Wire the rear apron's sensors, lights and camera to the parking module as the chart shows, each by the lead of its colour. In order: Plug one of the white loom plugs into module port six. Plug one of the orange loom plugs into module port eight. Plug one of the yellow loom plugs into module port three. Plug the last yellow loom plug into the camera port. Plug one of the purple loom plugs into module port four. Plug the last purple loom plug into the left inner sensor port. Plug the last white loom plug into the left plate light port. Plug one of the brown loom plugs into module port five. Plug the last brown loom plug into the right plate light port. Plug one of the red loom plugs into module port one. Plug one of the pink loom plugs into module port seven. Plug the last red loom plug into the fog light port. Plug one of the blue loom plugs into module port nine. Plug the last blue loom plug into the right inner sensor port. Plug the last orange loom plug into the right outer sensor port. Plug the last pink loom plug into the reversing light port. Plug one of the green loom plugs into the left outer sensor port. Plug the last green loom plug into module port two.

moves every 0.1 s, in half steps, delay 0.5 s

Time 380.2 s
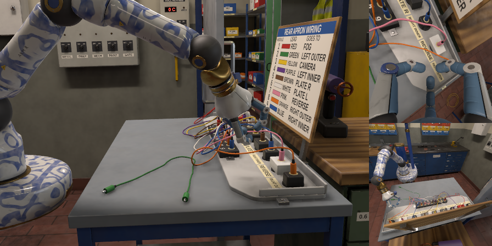C513 R540558460547582533562496422024t500480632i518510632m483510632e435479451

R468498497495496504500
R435496499487488505500
R424498501475474512500
R426506505462462520500
R428514506454448529500
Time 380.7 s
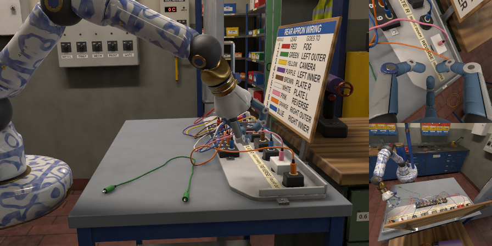C513 R541558460546582533562497422024t500480632i518510632m483510632e436479451

R425518507453442533500
R428524506459444535500
R431526506469452532500
R438528506480468523500
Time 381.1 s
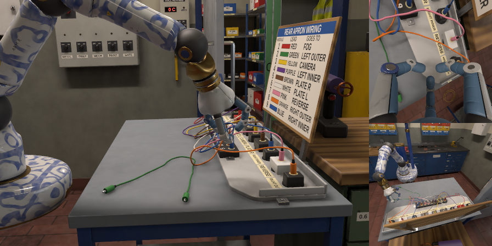C513 R526559460534591525575489435024t500480632i518510632m483510632e429473455

R446528504490482515500
R466518504
R489506502498498503500
hold
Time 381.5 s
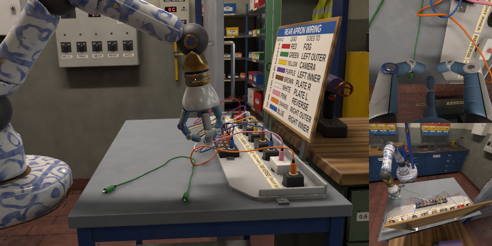C513 R509564461506600505596495472024t500480632i518510632m483510632e429473462

hold
R471486492
R439474483500502500500
R407482473500508500500
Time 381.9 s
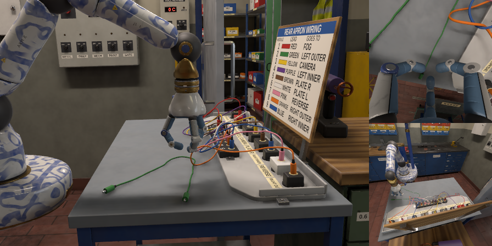C513 R502568461500600500598500480024t500480632i518510632m483510632e428472463

R386500468500514500500
R376514466500520500500
R374522465499524502500
R390528469501520503500
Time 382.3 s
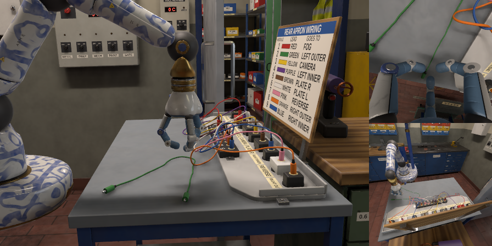C513 R495565460500600500598500480024t500480632i518510632m483510632e422468463

R409532474501514503500
R435532482
R457532488499502502500
R478520493
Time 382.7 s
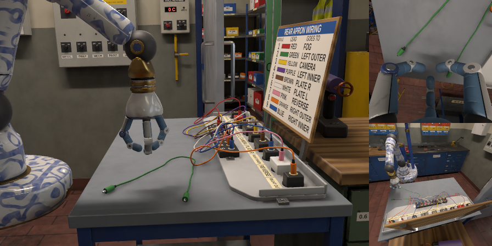C513 R470568453501600500594499467024t500480632i518510632m483510632e403459461

R494506498
hold
hold
R506524516500504500500
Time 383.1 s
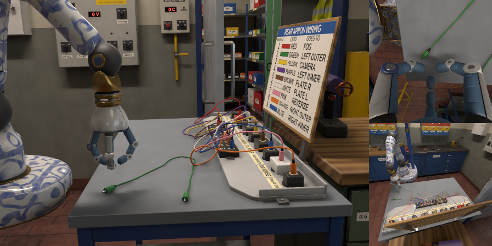C513 R455575448500600500592500461024t500480632i518510632m483510632e395457460

R512546532500508500500
R515558535500510500500
R512556528500508500500
R506548519501506498500
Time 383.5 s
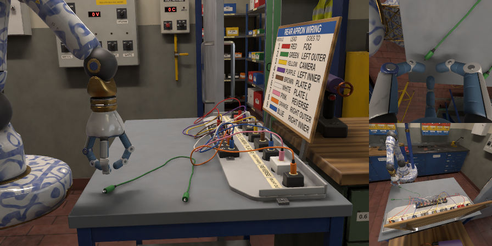C513 R454575448500600500592500461024t500480632i518510632m483510632e396457460

R503534509501502498500
R499518502
Ri500500501m500500501
Rt500499501
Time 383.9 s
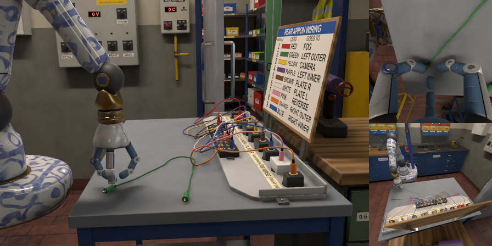C513 R457587455499600500589501455024t500480632i518510632m483510632e407460462

Ri500500502
Rm499501502
R500504500t500499502
Rt500501501i499499501m501500501
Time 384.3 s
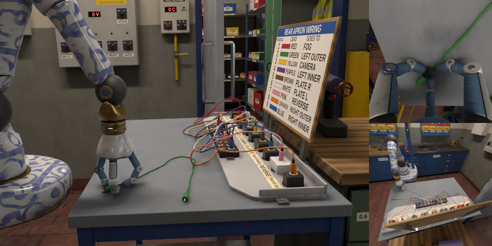C513 R457591456500600500589500454023t500481632i517510631m483510631e410462462

Rt500504501i497498501m504498501
Ri496498501
R498504499t500504501m504498501
Rt500503501i496498501m504498501
Rt500503501i496498501m504498501
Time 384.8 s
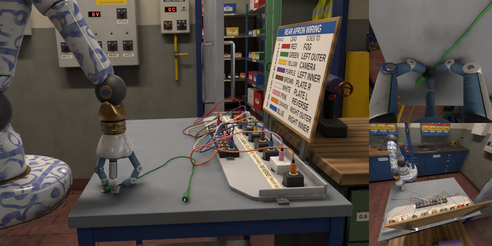C513 R457591456500600500589500454022t500481632i516510632m483509632e410462462

Rt500504500i496498500m504498500
Rt500504500i496497500m504498500
Rt500499500i496497500m499500500
hold
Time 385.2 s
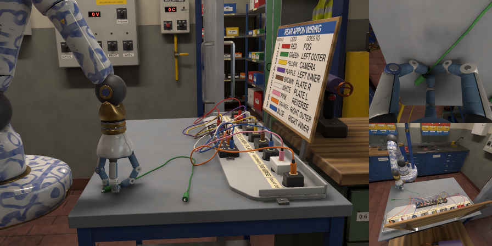C513 R457591456500600500589500454012t500486632i512507632m488507632e410462462

Ri496497500m499500500
Ri496498501
hold
R498504499i496498501
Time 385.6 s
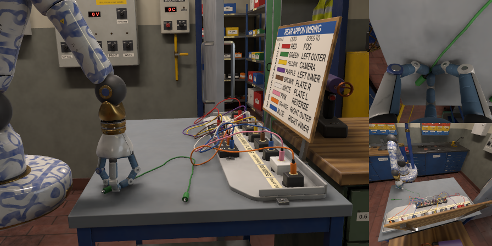C513 R457591456500600500589500454006t500488632i509505632m491506632e410462462

hold
Ri499500500
Rt500503499i497499498m503498499
Ri497498498m503498498
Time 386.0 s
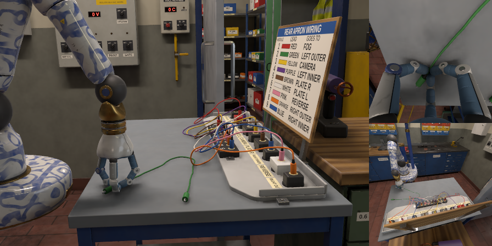C513 R457591456500600500589500454005t500487632i506503632m490506632e410462462

Ri497498498
R498498499
R498492499
R498484499
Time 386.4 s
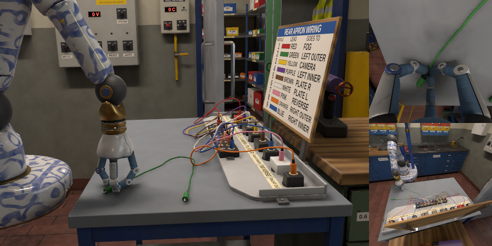C513 R457591456500600500589500454004t500487632i505503632m491506632e410462462

R501476498t500502499m502499499
R500468500
R500464500
R500476500
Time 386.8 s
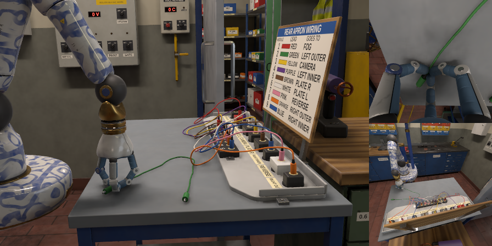C513 R457590456500600500589500454003t500487632i505503632m491505631e410462462

hold
hold
hold
R496478509500506500500
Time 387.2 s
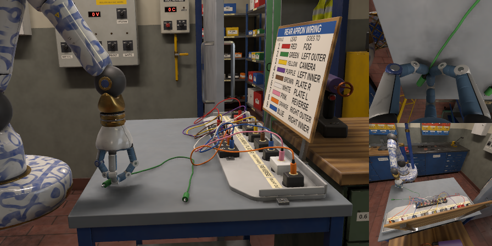C513 R457584456500600500589500454003t500487632i505503632m491505632e404459462

R492460519500516500500
R491460523500532500500
R494468523499548502500
R495472525499564502500
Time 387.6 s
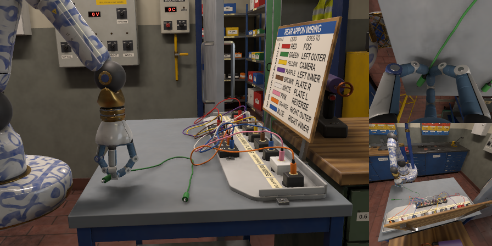C513 R457583456500600500589500454003t500487632i505503632m491505632e403459462

R494474527500576500500
R495478528500580500500
R494480530500580500500
R495482533500576500500m502498499
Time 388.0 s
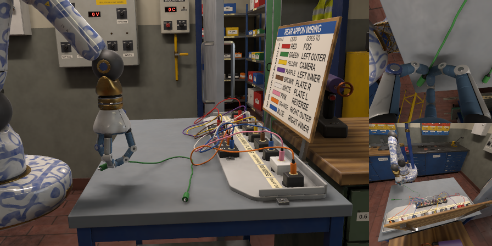C513 R456575460500600500576500435003t500487632i505503632m492505632e395457463

R493484532500568500500t500503499
R495486535500554500500
R497488537500538500500i496497497
R499492523500520500500m503498498
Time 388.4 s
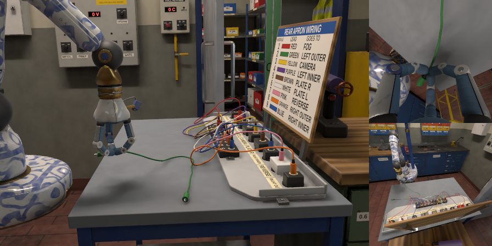C513 R454570467500600500528500404003t500487632i505503632m492505632e390456463

Ri497497498m502499499
Rt500502499
hold
hold
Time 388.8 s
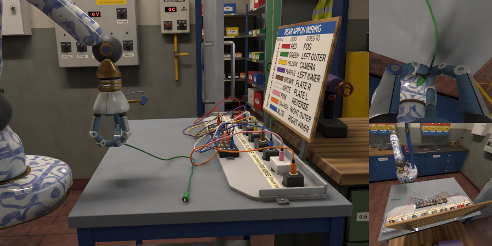C513 R453567474500600500487500401003t500488633i505503632m492505632e388456464

hold
B500501500
B500502500
B500504500
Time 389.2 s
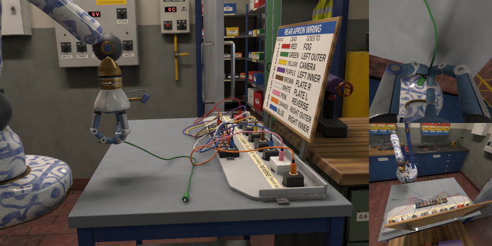C513 R453566475500600500484500401003t500487633i505503633m492505632e388456464

B500506500
B500507500
B500508500
B500509500
B500510500
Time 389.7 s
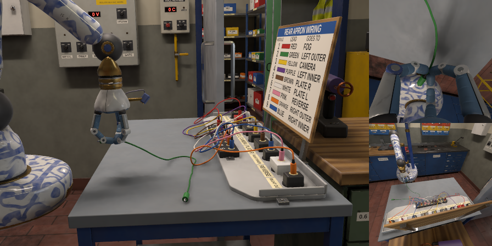C513 R453566476500600500484500401003t500487633i505503633m492505632e388456465

B500510500
B500510500
B500510500
B500509500
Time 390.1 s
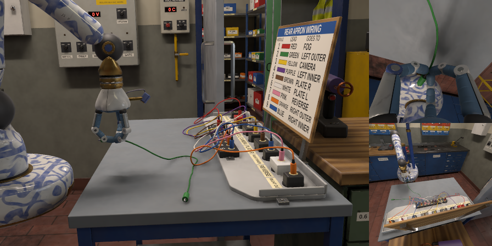C513 R453566480500600500484500401003t500487633i505503633m492505632e388456468

B500509500
B500508500
B500507500
B500506500
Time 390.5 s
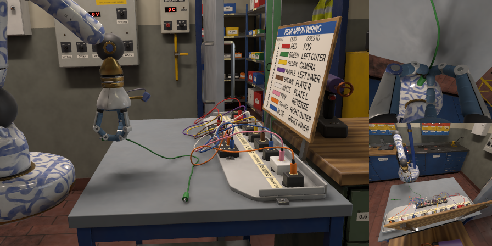C513 R453566484500600500484500401003t500487633i505503633m492505632e387456473

B500504500
B500502500
B500501500
B500503500
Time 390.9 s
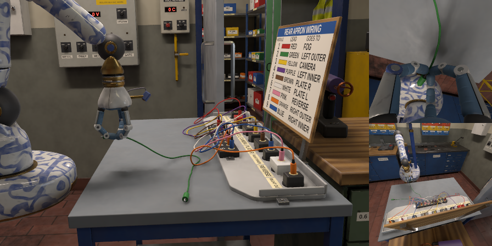C513 R452566488500600500484500401003t500487633i505503633m492505632e387456476

B501507500
B501512500
B500517500
B500522500
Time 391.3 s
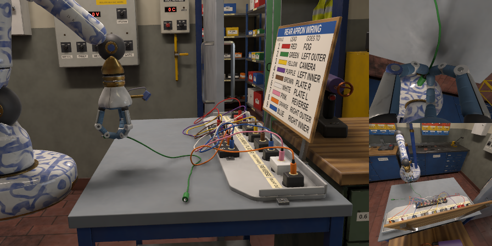C513 R452566489500600500484500401003t500487633i505503633m492505632e387456477

B500527500
B500531500
B500535500
B500538500
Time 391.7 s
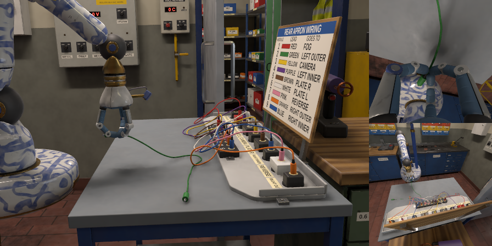C513 R453566493500600500484500401003t500487633i505503633m492505632e387456482

B500542500
B501545500
B501548500
B500550501
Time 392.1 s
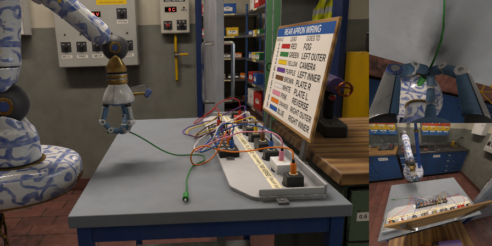C513 R452566507500600500484500401003t500487633i505503633m492505632e387456495

B500551501
B500553500
B501555500
B501556500
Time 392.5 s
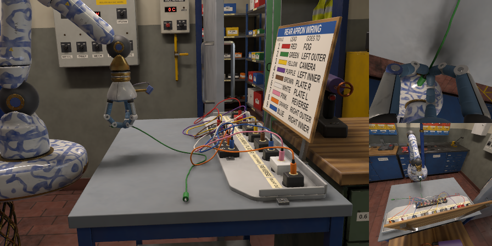C513 R451566526500600500484500401003t500487633i505503633m492505632e386456515

B501556500
B500555500
B500554500
B500554500
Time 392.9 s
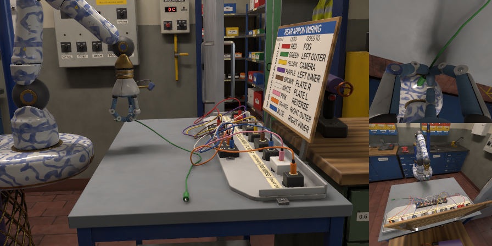C513 R450566549500600500484500401003t500487633i505503633m492505632e385456538

B500553500
B501550500
B501547500
B500545500
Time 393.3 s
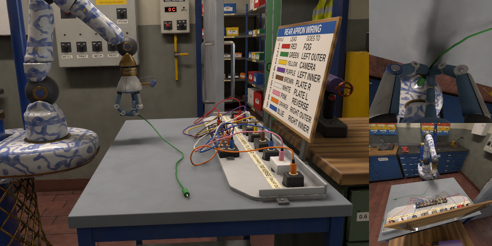C513 R449566573500600500484500401003t500487633i505503633m492505632e384456562

B500542500
B500539500
B500535500
B500531500
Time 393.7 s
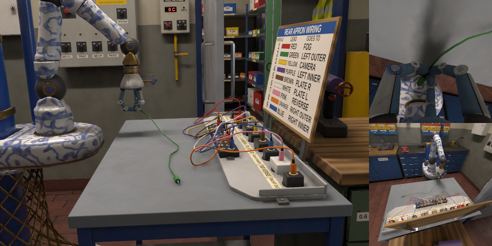C513 R449566595500600500484500401003t500487633i505503633m492505632e383456584

B501526501
B501521501
B500517500
B500513499
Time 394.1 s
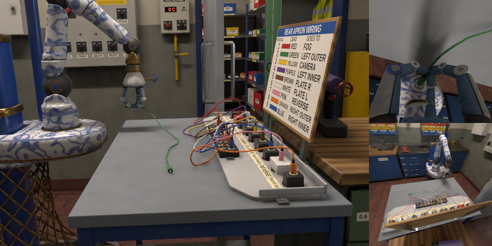C513 R448566613500600500484500401003t500487633i505503633m492505632e382456601

B500508500
hold
hold
hold
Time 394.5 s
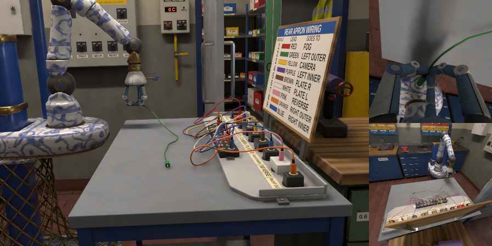C513 R447566623500600500485500401003t500487633i505503633m492505632e382456611

hold
hold
R502496504
R509482526
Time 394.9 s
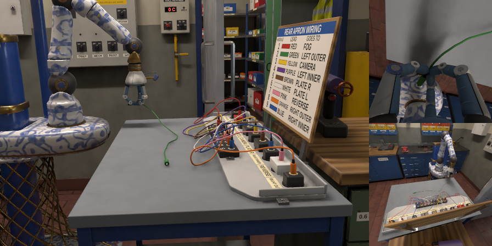C513 R447566624500600500485500401003t500487633i505503633m492505632e382456613

R519466550
R541458567499500497500
R565458576498500492500
R586464573497500486500
R598474562496500481500
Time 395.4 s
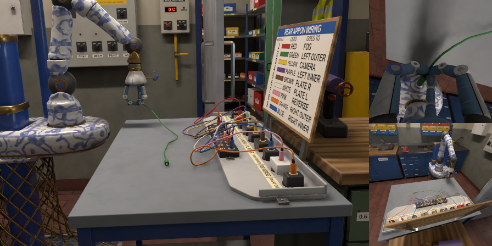C513 R448566625500600500484500401003t500487633i505503633m492505632e382456613

R609484545497500476500
R616490533496502471500t500503498i496497497
R620494519494502467500m502498498
R620494509493500464500
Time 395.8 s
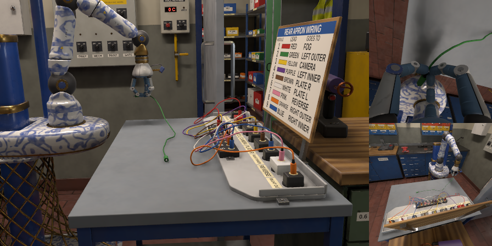C513 R459557640504600499485499401003t500487633i505503633m492505632e389457617

R623496501494500459500
R622496496492500458500
R623496490492500458500
R623496487492500458500
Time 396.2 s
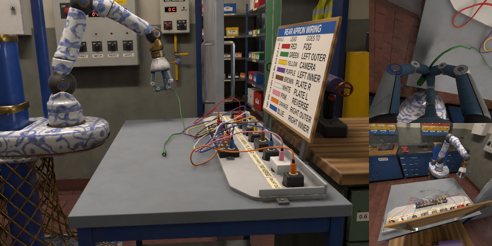C513 R483553649522597495483499401003t500487633i505503633m492505632e401462624

R622496484494502459500
R621494483493500461500
R621498483492500466500
R622502481494500469500
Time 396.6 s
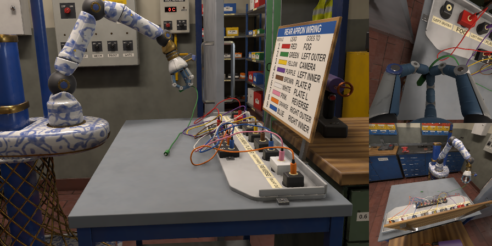C513 R510552650547588490482498402002t500487633i505503633m492505631e411467630

R617510481495500475500
R610520478496500478500
R588534478
R564544481498498492500
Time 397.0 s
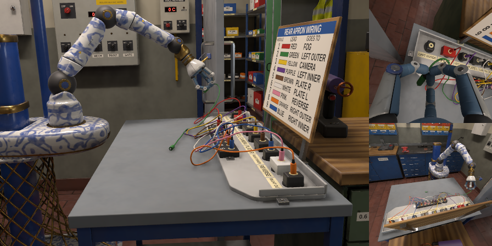C513 R537551647568571485481497402002t500487633i505503633m492505631e422478638

R540544481
R522536486
R508522491499500497500m502499499
hold
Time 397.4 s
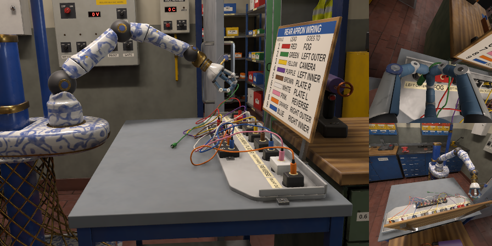C513 R561554643578559482480498402002t500487633i505503633m492504631e436494641

hold
hold
hold
hold
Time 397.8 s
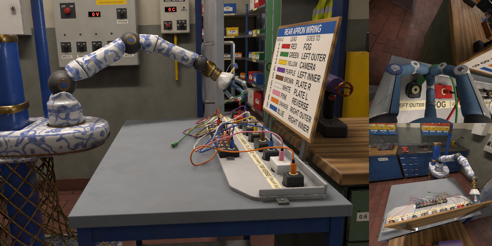C513 R568562641580557483480498402002t500487633i505503633m492504631e441502641

R489508502
R478516504
R483520500
R493522495
R501526491
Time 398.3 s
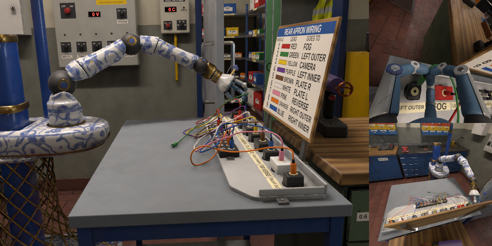C513 R568563640580557482480498402002t500487633i505503633m492504631e441502641

R500522493
R496514495501500506500
R490504500503500514500
R484496502505500521500e507484461
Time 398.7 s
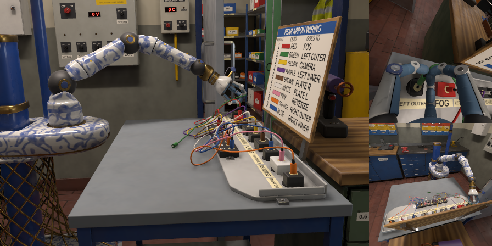C513 R565566641580557483480498402002t500487633i505503633m492504631e439501644

R481494504506500526500e509486458
R478494504505500528500e512490455
R478496504505500528500
R479498505506498526500
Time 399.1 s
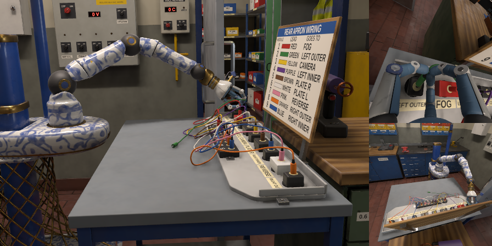C513 R565570640579559483480497402002t500487633i505503633m492504631e441501642

R483500503506498523500t500501500i500499500m501500501
R490500500504500515500m503498501
hold
Rt500501499m504498500
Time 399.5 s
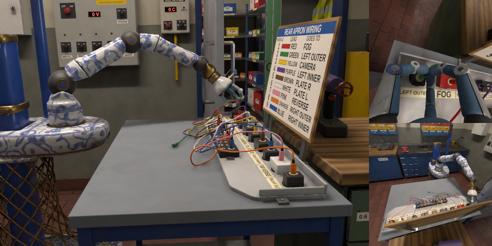C513 R560569640567573485480498402002t500488633i505503633m492504631e443499633

Rt500502499m501500500
Rt500505497i495498496m504498497
R500508500t500508495i490495493m507496494
R500514500t500511493i486493489m512493490
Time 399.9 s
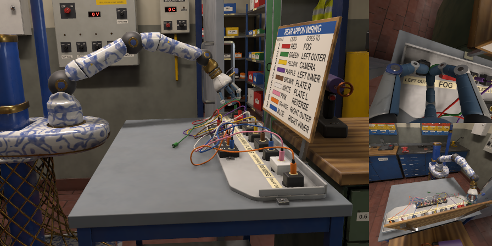C513 R557569641556582488481499402003t500487634i506503633m493504633e445501630

R499520497t500512492i485492488m513492489
R502524494
R505524493t500508494i488494491m509494492
R508522496t500506496i492496495m506497496
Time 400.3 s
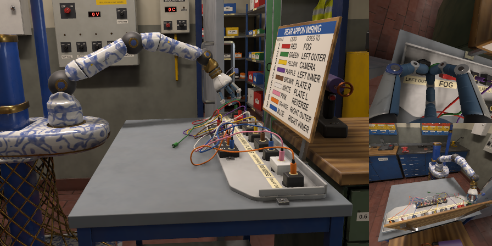C513 R557569641556582488481499402002t500487633i506503633m494504633e445501630

R507524500t500504498i494498497m504498498
R507524505
R502524504
R497522501
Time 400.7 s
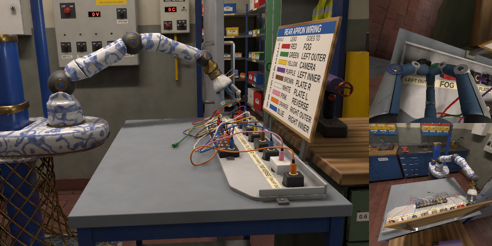C513 R557571640556582488481499402000t500489633i506502632m495503631e445501630

R498520496
R498520492
R505520493t500505497i490498496m504497498
R506520495t500506496i489497495m505497497
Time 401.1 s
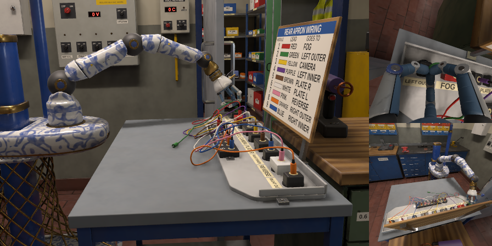C513 R558572641557582488481499402001t500488632i508502632m495503630e445502630

hold
R507518497t500507496i488497494m506496496
Rt500508496i487496494m507496496
Rt500508495i486496493m508496495
